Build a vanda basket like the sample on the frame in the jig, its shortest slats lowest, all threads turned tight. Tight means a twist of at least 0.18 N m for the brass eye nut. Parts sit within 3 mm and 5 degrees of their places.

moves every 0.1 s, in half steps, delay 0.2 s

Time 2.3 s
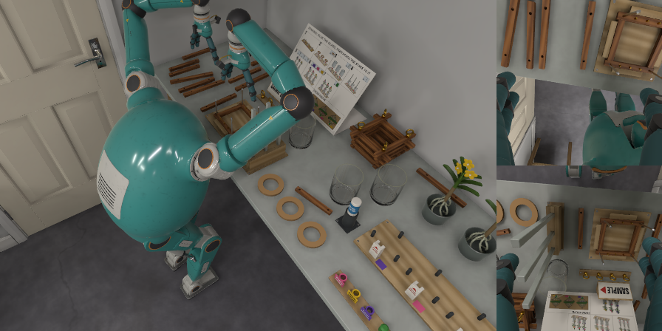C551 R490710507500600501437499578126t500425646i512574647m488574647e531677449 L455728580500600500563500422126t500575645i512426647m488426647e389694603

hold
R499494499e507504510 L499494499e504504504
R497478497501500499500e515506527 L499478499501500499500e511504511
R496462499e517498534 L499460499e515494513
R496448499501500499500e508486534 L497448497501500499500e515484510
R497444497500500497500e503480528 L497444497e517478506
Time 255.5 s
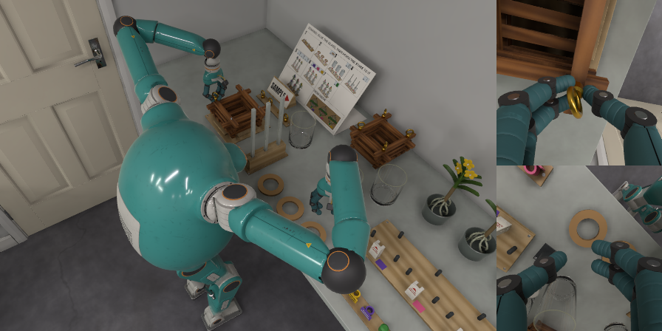C551 R556745408500600500403500524025t500478646i512521647m488520646e545688334 L464765556500600500412500452006t500511646i512487646m488489646e392689557

L499502501500534500500
L499502501500512500500
hold
hold
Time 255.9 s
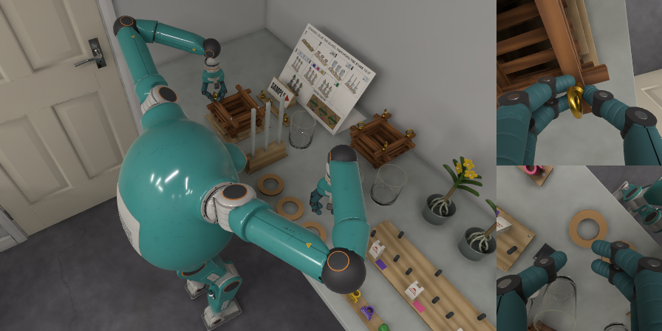C551 R556745408500600500403500524025t500478646i512521647m488520646e545688334 L464766556500600500402500481006t500511646i512487646m488489647e392689557

L500500500t500495498i500505499
Lt500498500i500502500m500501500
Lt500501500i500499500m500499500
Lt500502500i500498500m500498500
Lt500503500i500497500m500496500
Lt500504500i500496500m500496500
Lt500505500i500495500m500495500
Lt500504499i500497500m500498500
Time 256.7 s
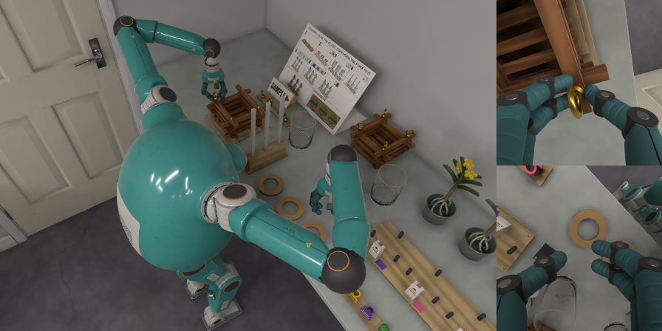C551 R556745408500600500403500524025t500478646i512521647m488520646e545688334 L464766556500600500402500480013t500515646i512484646m488485647e392689557

Li500497500m500498500
Lt500502499i500497500m500498499
Lt500503500i500497500
Lt500504500i500497500m500497500
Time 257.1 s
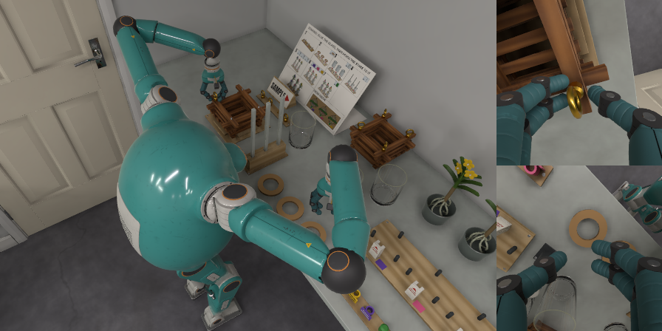C551 R556745408500600500403500524025t500478646i512521647m488520646e545688334 L464766556500600500402500480020t500518645i512481646m488483647e392689557

Lt500504500i500497500m500496500
Lt500504500i500497500
Lt500505500i500496500m500496500
Lt500505500m500496500
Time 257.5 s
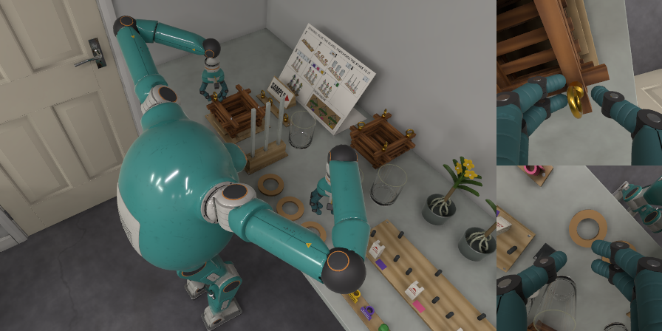C551 R556745408500600500403500524025t500478646i512521647m488520646e545688334 L464765556500600500402500480027t500522645i512477647m488479646e392689557

Lt500505500i500496500m500496500
Lt500505500i500496500m500496500
Lt500505500i500496500m500496500
Lt500503500i500497500m500496500
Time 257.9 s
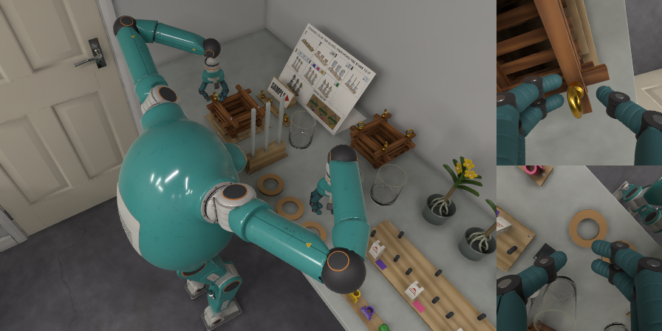C551 R556745408500600500403500524025t500478646i512521647m488520646e545688334 L464765556500600500402500480037t500528645i512473647m488475646e392689557

Lm500496500
L500500500500496500500
L500498503500478500500
L500498503500456500500
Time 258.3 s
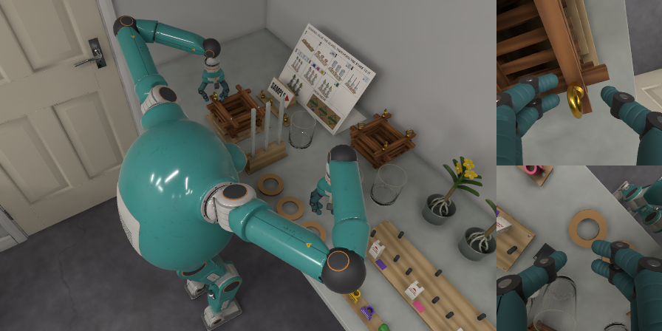C551 R556745408500600500403500524025t500478646i512521647m488520646e545688334 L464765556500600500402500480045t500532645i512469647m488470646e392689557

L499498501500428500500
L499496501500408500500
L499494501501398499500
L500496500501396499500
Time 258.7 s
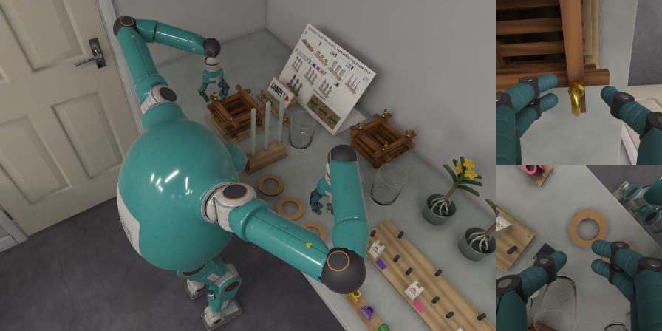C551 R556745408500600500403500524025t500478646i512521647m488520646e545688334 L464765556500600500418500442046t500532645i512469647m488469646e391689557

L499496499500396500500
L500496497500396500500
L500496497500396500500
L500496497500396500500
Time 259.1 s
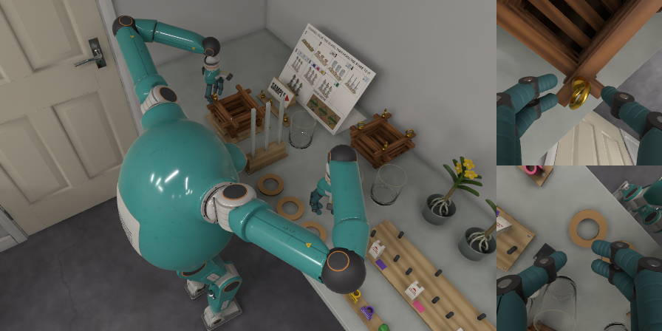C551 R556745408500600500403500524025t500478646i512521647m488520646e545688334 L464764556500600500482500402046t500532645i512469647m488469646e391688556

L500496497500394500500
L501496496501396499500
L501496496501396499500
L503494497500396500500
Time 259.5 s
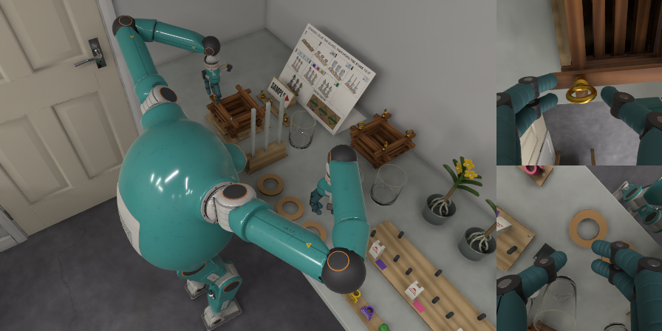C551 R556745408500600500403500524025t500478646i512521647m488520646e545688334 L464763556500600500557500418046t500532645i512469647m488469646e391688556

L504496499500396500500
L506496497500400500500
L503496497500416500500
L501498499500440500500
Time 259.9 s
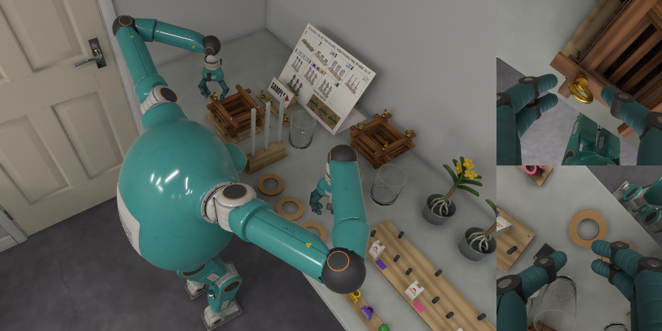C551 R556745408500600500403500524025t500478646i512521647m488520646e545688334 L464762555500600500598500481046t500532645i512469647m488469646e392688556

L500500500500468500500
hold
hold
Lt500491500i500510500
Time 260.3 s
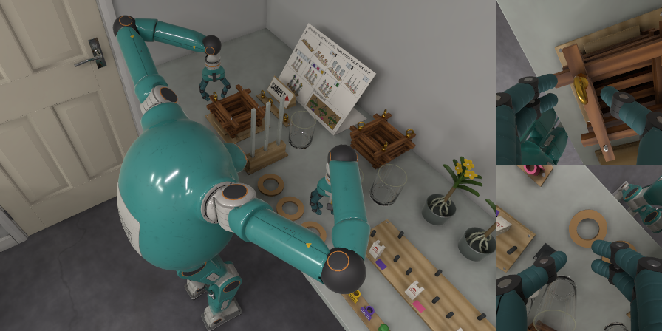C551 R556745408500600500403500524025t500478646i512521647m488520646e545688334 L465762555500600500598500519046t500532645i512469647m488469646e392688557

Lt500483500i500514499
Lt500481498i500517496
Lt500481496i500517495
Lt500481494i500515495
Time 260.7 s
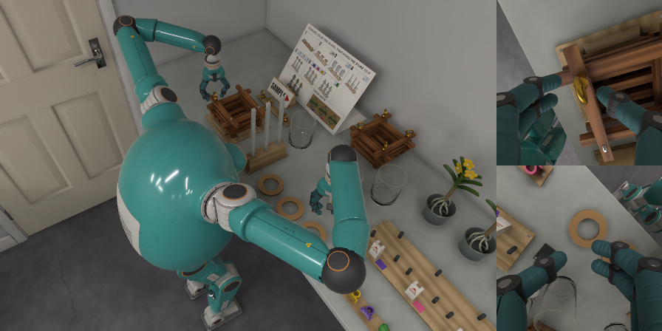C551 R556745408500600500403500524025t500478646i512521647m488520646e545688334 L465762555500600500598500518025t500518645i512482645m488469646e392688557

L500500500t500480493i500513496
Lt500481492i500513495
Lt500482493i500513495
Lt500482492i500513495
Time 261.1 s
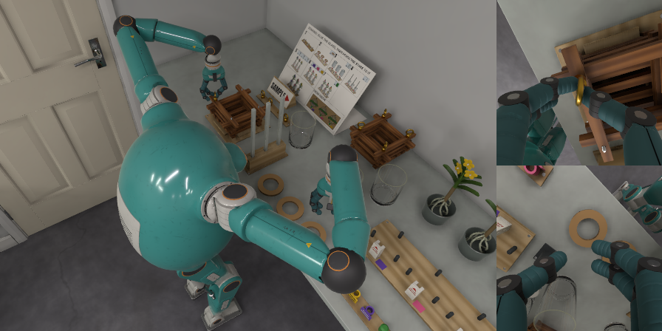C551 R557745408500600500403500524025t500478646i512521647m488520646e545688334 L465762555500600500598500518004t500503642i512494642m488469646e392689557

Lt500482491i500510496
Lt500483490i500510496
Lt500485488i500510495
Li500510495
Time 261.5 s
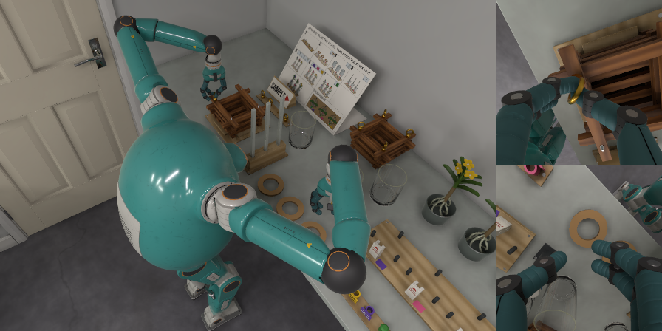C551 R557745408500600500403500524025t500478646i512521647m488520646e545688334 L465762555500600500598500518001t500499643i512493643m488469646e392689557

L494500500500502500500t500485489
L494500500500522500500i500510496
L494500500501546501500
L493500501501572501500
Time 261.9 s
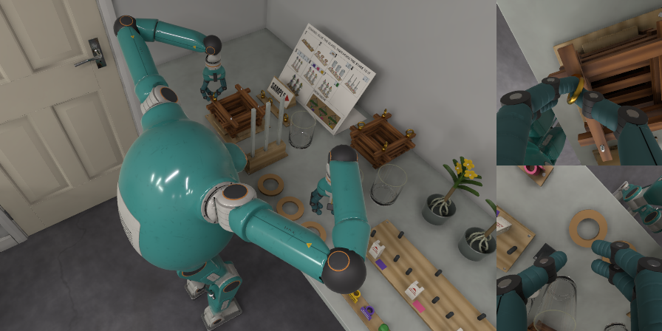C551 R557745408500600500403500524025t500478646i512521647m488520646e545688334 L465762555501600500599499516001t500499642i512493643m488469646e392688557

L491500503499594501500
L491500506499604501500
L491500506500606500500
L493500504500606500500
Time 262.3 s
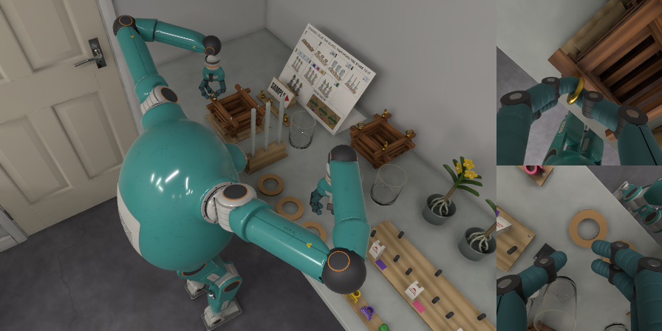C551 R557745408500600500403500524025t500478646i512521647m488520646e545688334 L465762555500600500591500459001t500499642i512493643m488469646e391688556

L494500506501606501500
L496500507501606501500
L499500510500606500500
L501500510500606500500
